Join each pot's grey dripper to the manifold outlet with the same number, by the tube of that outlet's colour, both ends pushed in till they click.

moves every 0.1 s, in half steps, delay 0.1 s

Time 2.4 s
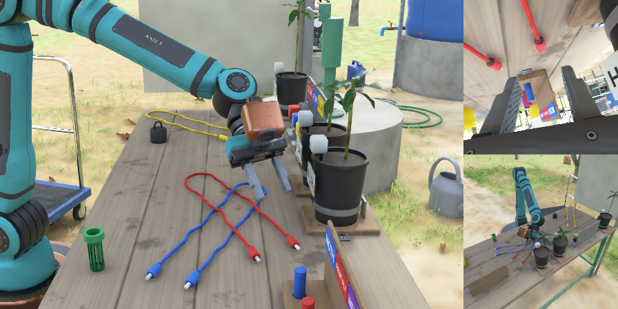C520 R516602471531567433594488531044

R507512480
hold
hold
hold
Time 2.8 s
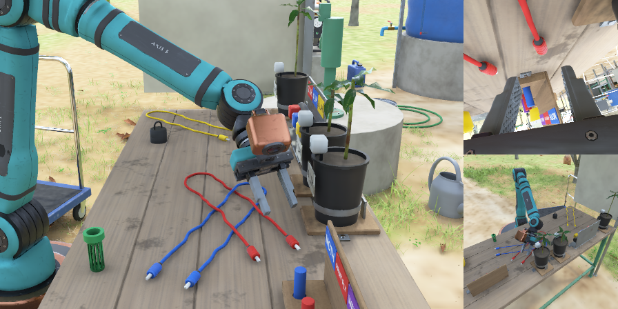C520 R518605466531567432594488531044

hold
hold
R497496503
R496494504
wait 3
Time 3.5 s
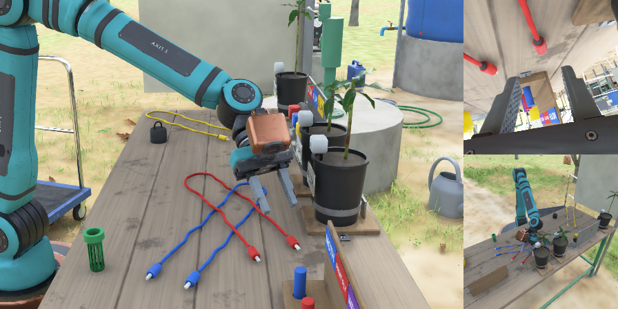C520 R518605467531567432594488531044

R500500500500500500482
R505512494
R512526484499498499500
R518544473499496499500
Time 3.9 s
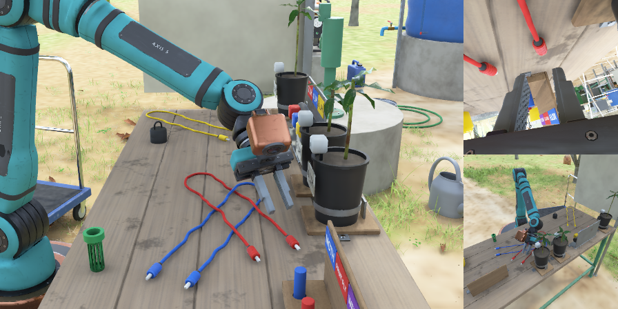C520 R518606466531567432594488531026

R524554467
R522556466
R519550469500498500500
R511532478
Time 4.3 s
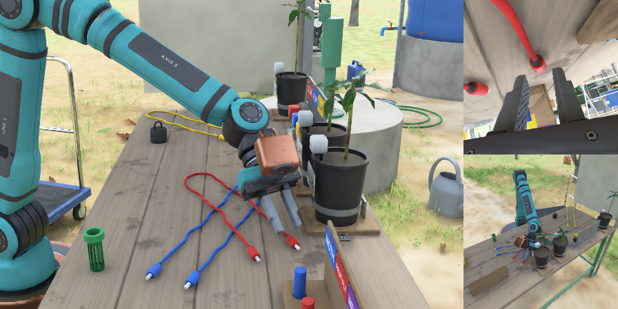C520 R522615461532566433594488533026

hold
hold
hold
R499498501499500499474
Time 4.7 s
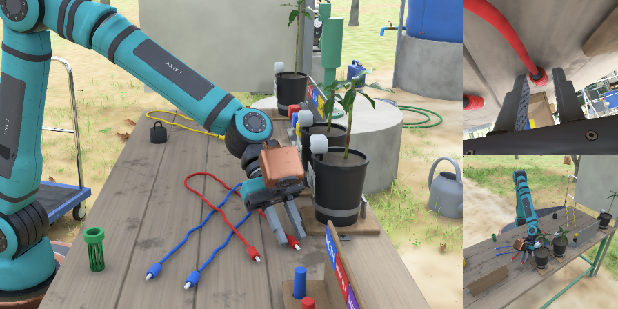C520 R523618459533567433593488533026

hold
hold
hold
hold
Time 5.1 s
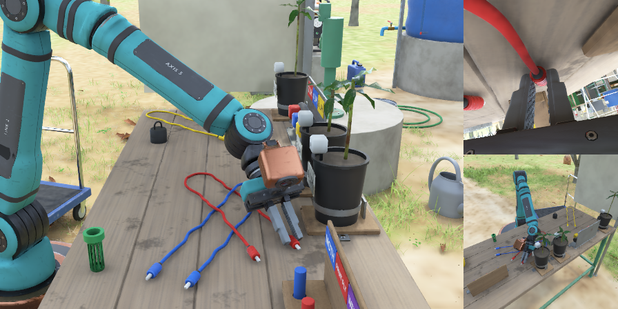C520 R523618459533566432593488533014

hold
R495478503
R491458508500498500500
R478434515500494500500
R466420526500488500500
R462426533499482501500
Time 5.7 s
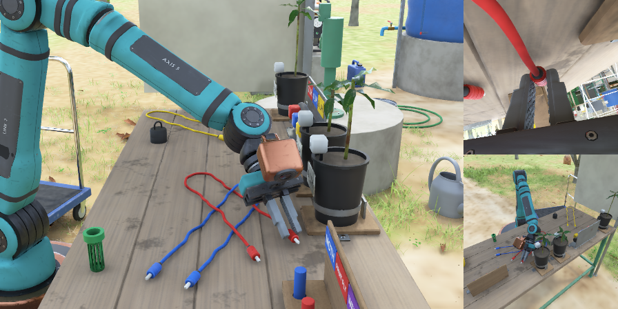C520 R522614460533566433593488534014

R464438532499480501500
R476460524
hold
R493490507500496500500
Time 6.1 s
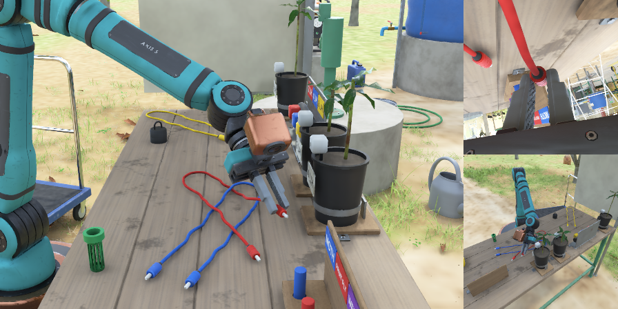C520 R517604464539566436590489543014

hold
hold
hold
R487480518499486501500
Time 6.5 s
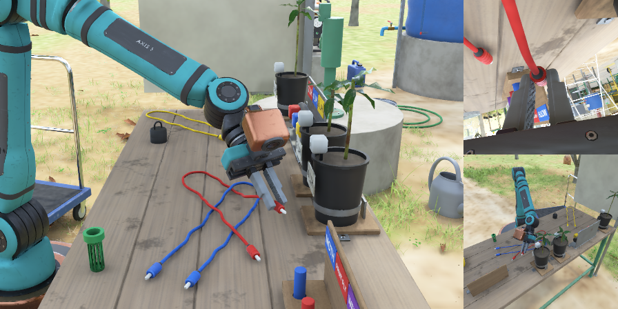C520 R516603465540566436589489544014

R475464534497472503500
R466444553497458503500
R464434564497450503500
R473430572497444503500
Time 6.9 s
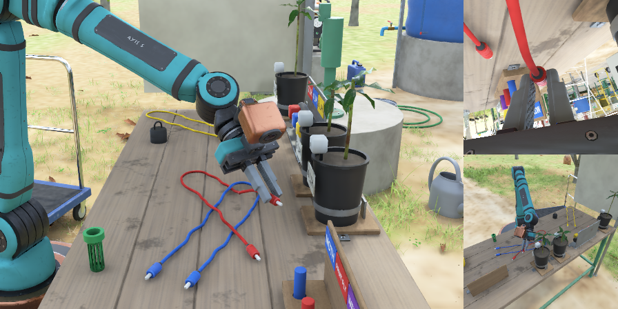C520 R514599469546566441584490554014

R482430578496442502500
R492428581496440502500
R498430587494440500500
R503436591494440500500
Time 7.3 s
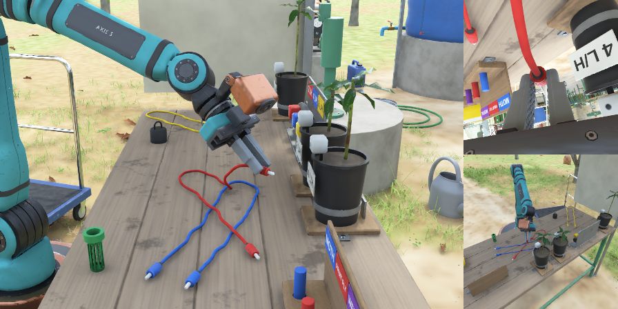C520 R510589480560566456564493577014

R506444596494440500500
R507450600494440500500
R508460606494440500500
R507468616494442500500
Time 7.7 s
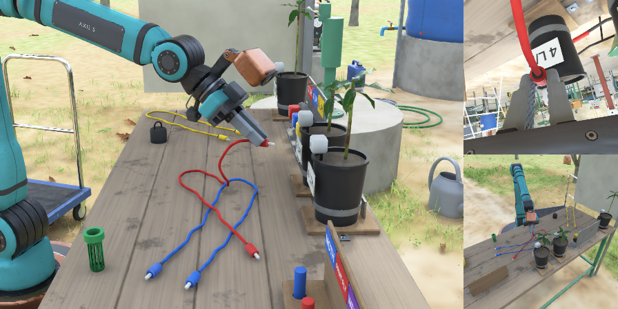C520 R511580494571565474537496593014

R507478621494446500500
R512488625497456500500
R520498622497466500500
R536506604500480500500
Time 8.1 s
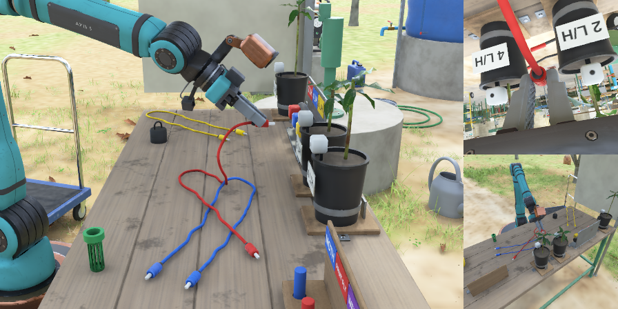C520 R513576512576565493509500600014

R549512581
R541512550
R526506525
hold
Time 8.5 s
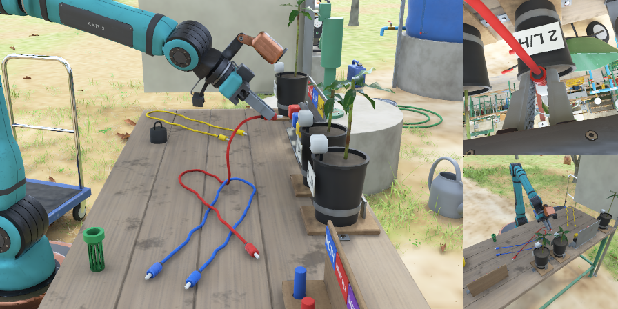C520 R519578526576565500501500600014

hold
R499498501
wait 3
R497498500
hold
hold
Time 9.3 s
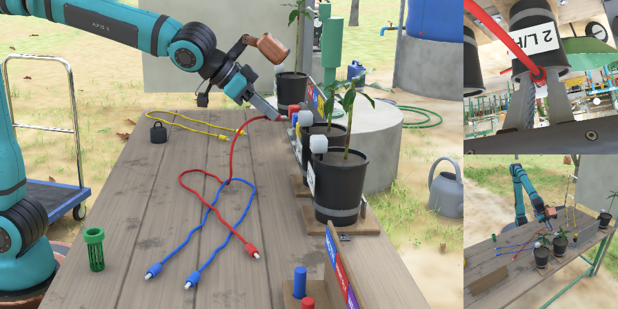C520 R520578527576565500500500600014

R497498503
R498498509
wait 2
R497498503
hold
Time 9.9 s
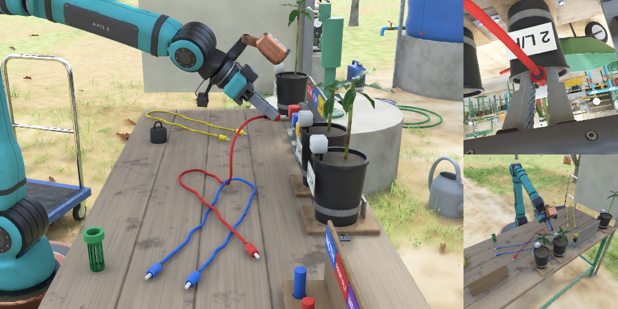C520 R520578528576565500500500600014

hold
R498498490
R498498482
hold
hold
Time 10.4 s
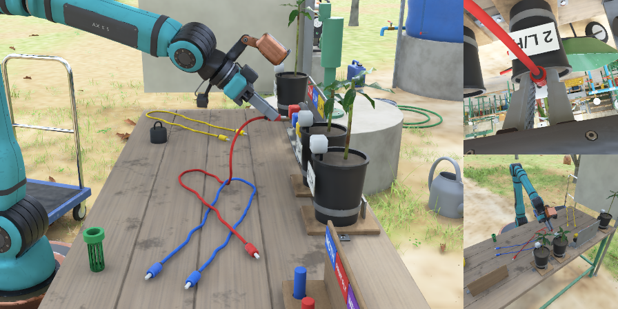C520 R520578526576565500500500600014

R498496496
hold
hold
hold
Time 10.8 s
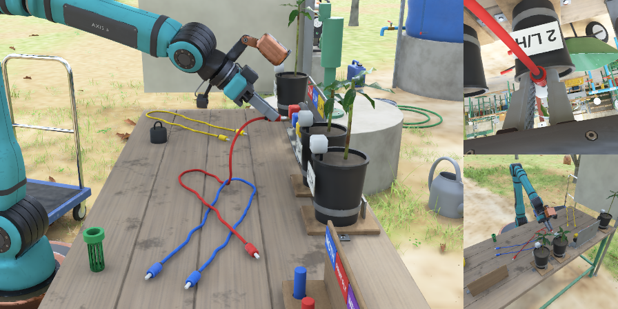C520 R520578525576565500500500600014

R497498516
R497498527
R498498530
hold
hold
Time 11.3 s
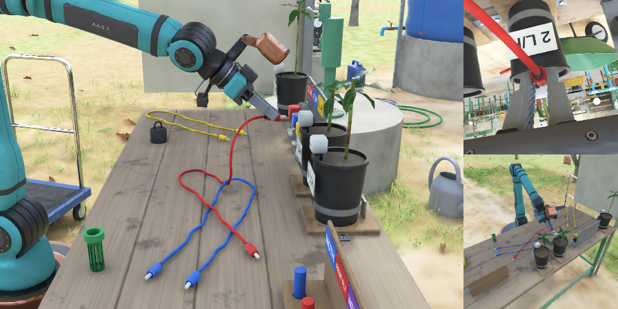C520 R520578528576565500500500600014

hold
hold
R498498482
R499498465
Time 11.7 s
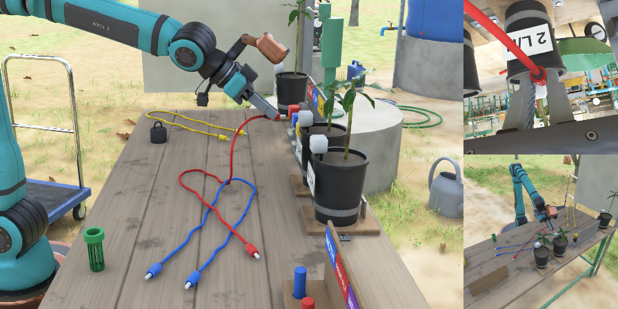C520 R520578529576565500500500600014

R498498463
hold
hold
hold
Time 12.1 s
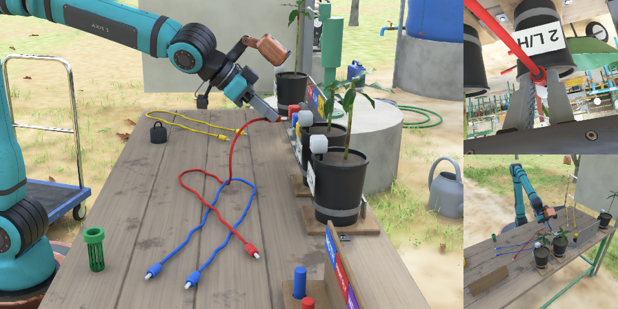C520 R520578525576565500500500600014

hold
R498504511
R498510520
R498510520
R498506514
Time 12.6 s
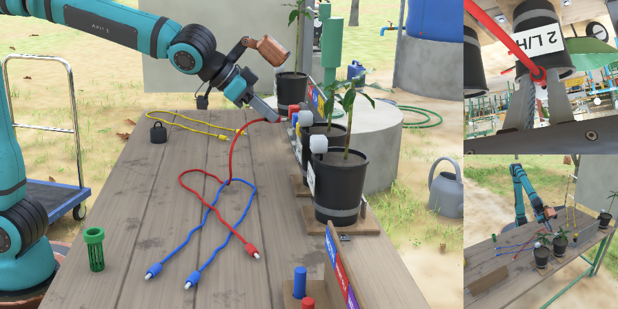C520 R520579526576565500500500600014

hold
hold
hold
hold
R511492494500498500500
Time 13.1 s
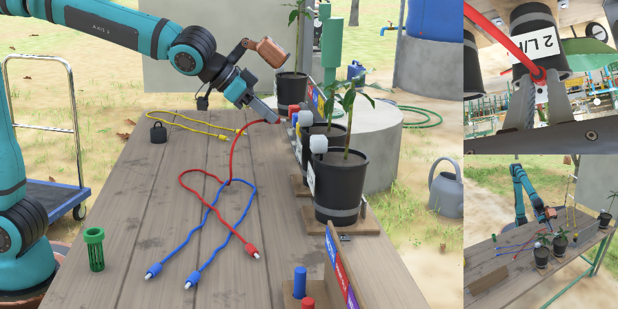C520 R520580527576565500500500600014

R522486487
R532486485
R533490490
R531494495
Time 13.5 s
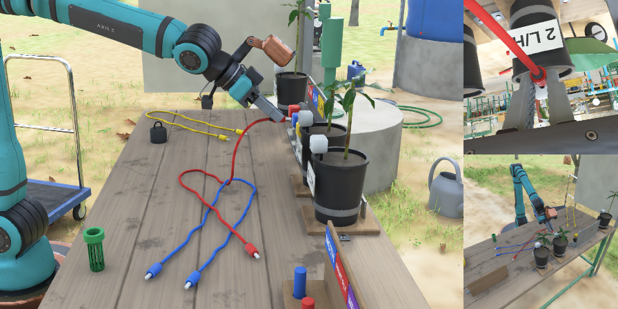C520 R524579525576565501499500600014

R525496498
R524496500
R523498501
R519498503
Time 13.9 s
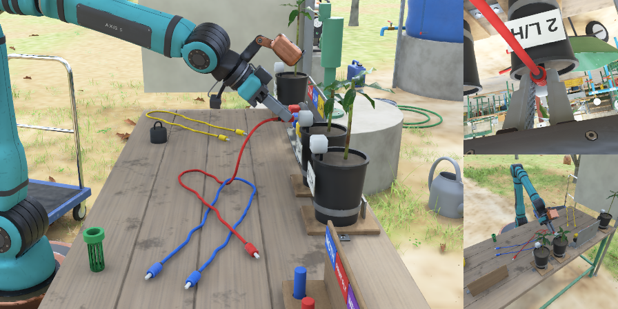C520 R528578525576565500500500600014

hold
hold
hold
R517500502500500494500
R526502501499500492500
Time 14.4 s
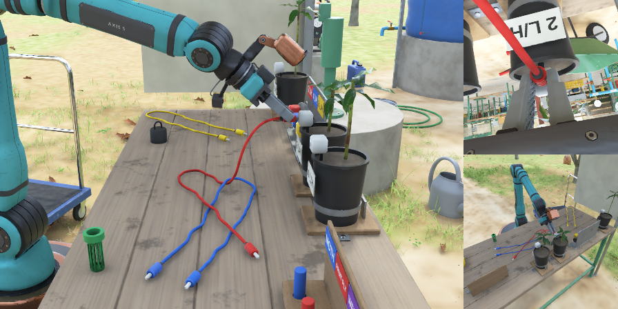C520 R529578525575566500500500600014

R534502501
R540504500501500490500
R540504500
hold
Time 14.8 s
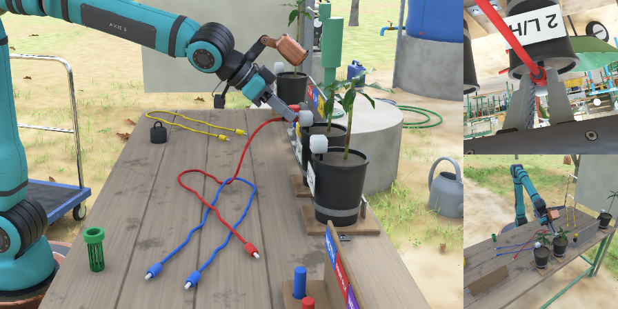C520 R530578525576565500500500600014

R531504501499500492500
R528504501
R517500502500500494500
R504498501499500499500
R499498501500500500500
R496496502
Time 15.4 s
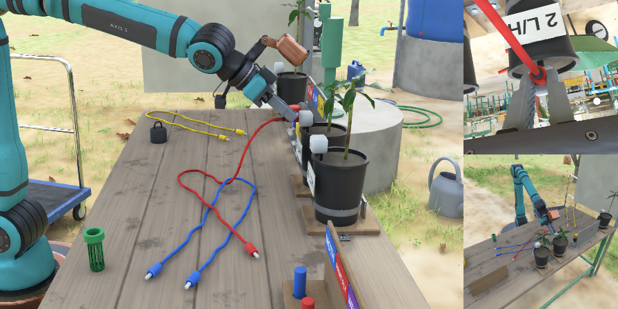C520 R530578525576565501500500600014

R496496502
hold
hold
R510498501500500497500
R523500501500500494500
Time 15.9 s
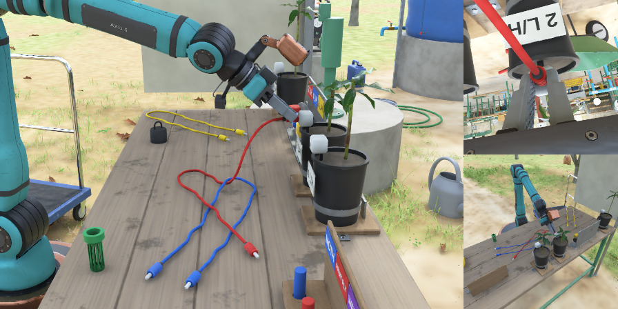C520 R530578525576565501500500600014

R533502502499500492500
R541504502
R541504502500500494500
R541504502500500497500
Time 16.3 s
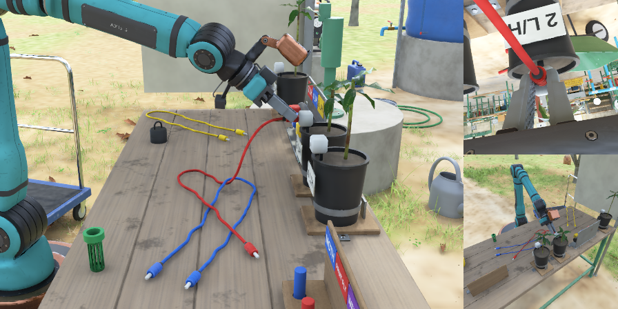C520 R530578525576565501500499600014

R538504502500496494500
R534504501499494489500
R534504501499496483500
R534504501499500480500
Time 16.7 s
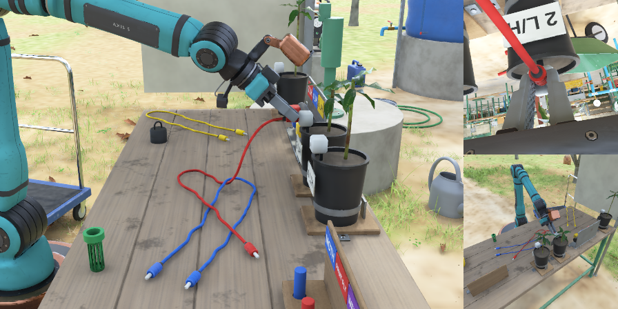C520 R531578525575566501499499600014

R534504501499506486500
R536504502498508493500
R536504502498504496500
R533504502498500496500
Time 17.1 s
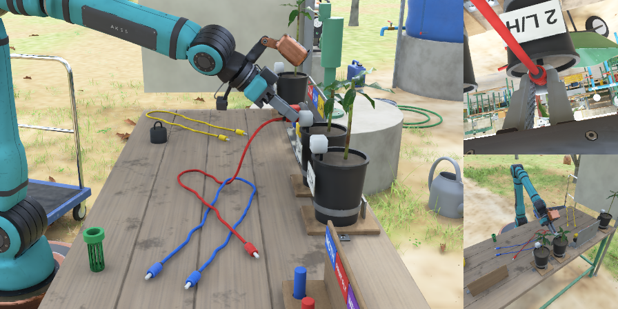C520 R531578525577563500500499600014

R516502500499498499500
R500498500500498503500
R494498500499498504500
R490496502
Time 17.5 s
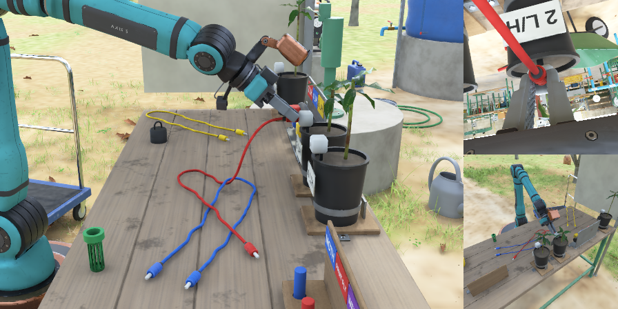C520 R531578525577564500500499600014

R490496502
hold
hold
R496496502500500503522
R499496501500500500500
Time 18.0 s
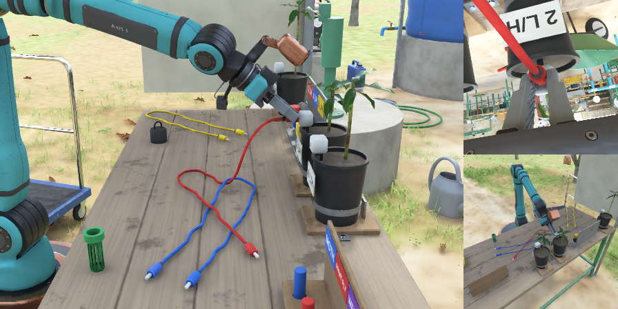C520 R531578525577564501500500600014

hold
hold
R501500501
hold
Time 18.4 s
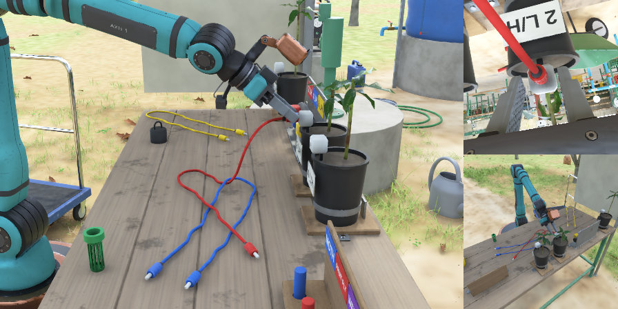C520 R531578525577564501500500600036

hold
hold
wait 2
R473482500500500500509
R447466493500502500500
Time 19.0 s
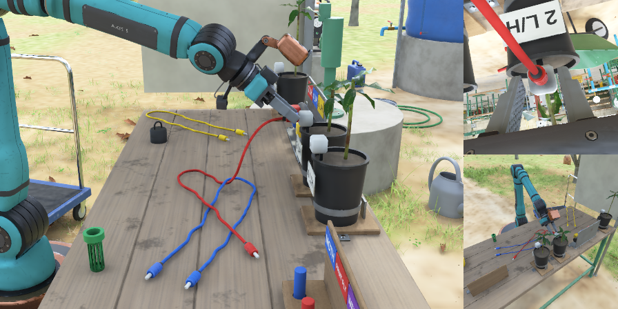C520 R531578525577564501500500600036

R426450466500512503500
R421448435500526506500
R436466403501544511500
R451488384502558513500
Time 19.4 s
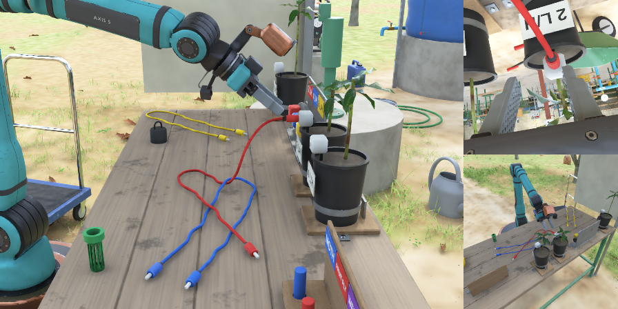C520 R521572519576565495507499600045

R460516379502568515500
R463538382504572514500
R461554390505574515500
R460566398506574514500
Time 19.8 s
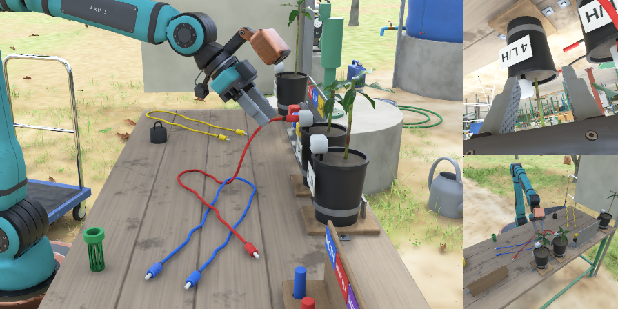C520 R515574501564571473540499591045

R457572403506574514500
R455576406508574512500
R452576404511574512500
R452574401511572512500
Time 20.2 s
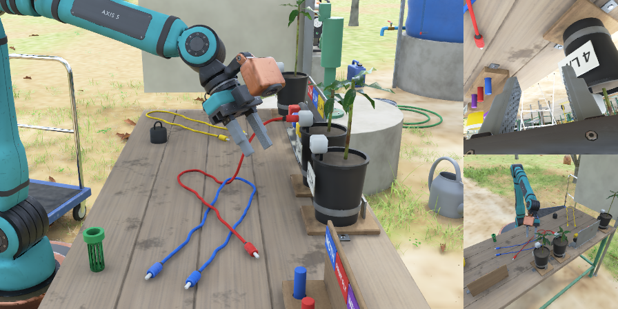C520 R508586486545577455572499569045

R454576395510562509500
R458578393507548507500
R472576403504530504500
R484570419
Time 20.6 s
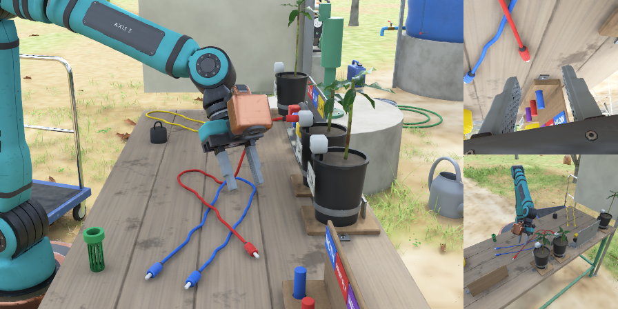C520 R501598470525582448590499543045

R494550447
hold
hold
hold
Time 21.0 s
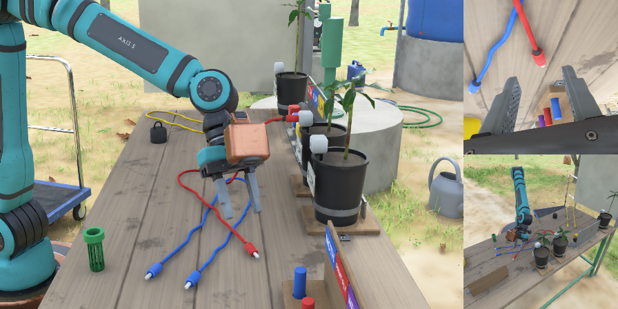C520 R500606461522582448592500539045

hold
R501512493500500500487
R506528484500498500500
R511546472499496499500
R514556467
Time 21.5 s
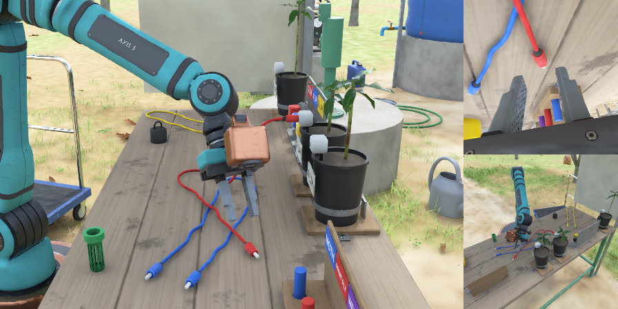C520 R501607460522582448592500539032

R514556467499496499500
R511550470
R507532480
hold
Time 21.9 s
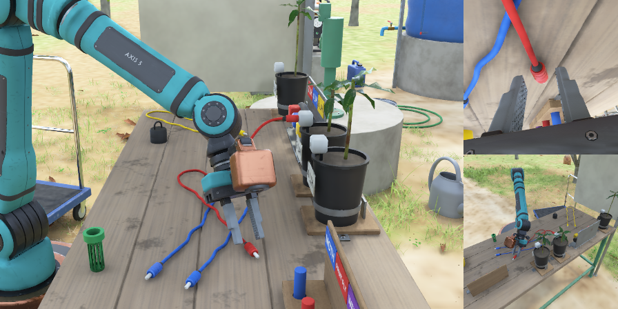C520 R503616455524582448591500541032

R500504497
R497498500499500501468
hold
hold
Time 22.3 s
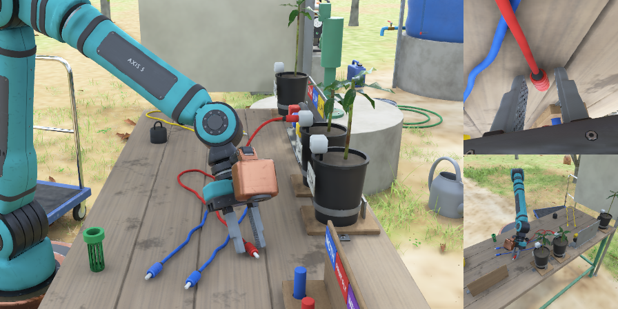C520 R504619453524582448591500541019

R499496501500500500500
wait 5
R500496503
hold
hold
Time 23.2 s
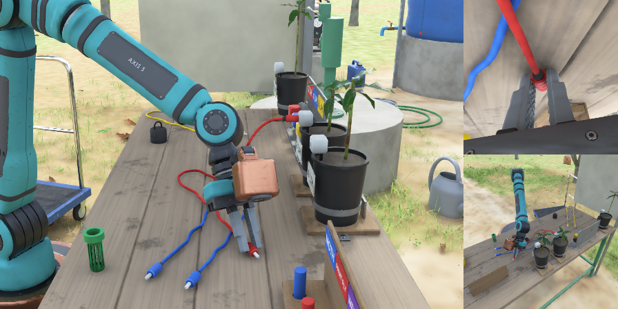C520 R504619453524582448591500541014

R498478509
R495458517
R491434535
R487422550
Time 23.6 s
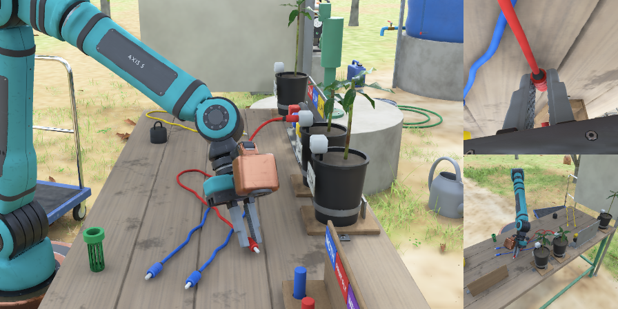C520 R504615454524582448591500541014

R485426559
R488438556
R491460540
hold
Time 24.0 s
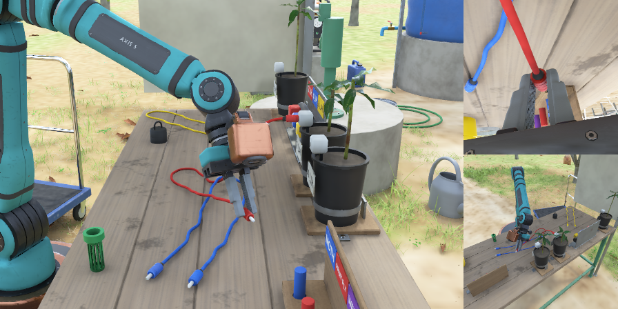C520 R502605463524582447591500541014

hold
hold
hold
R493476529
R489454557
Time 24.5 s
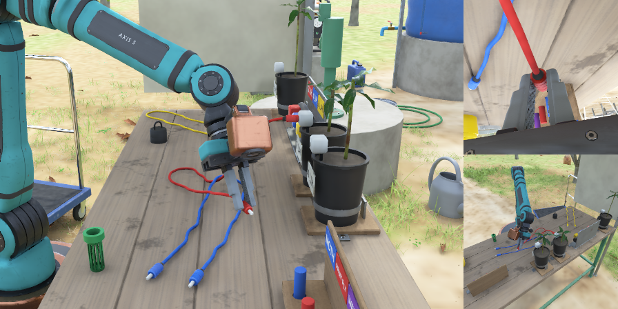C520 R502603464524582448591500541014

R484430593
R483418619500498500500
R483414637500494500500
R486416645500488500500
